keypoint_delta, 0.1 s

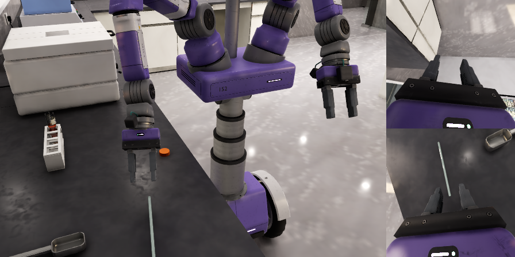R -131 515 664, 6 79 -61, -99 0 -10, 41. L 387 384 763, 6 82 -57, 99 -1 10, 50. Camera 588, 0 49 87, 100 1 0

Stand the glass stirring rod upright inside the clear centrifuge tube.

R508506482509505513510506505 L500500500500499501500500500
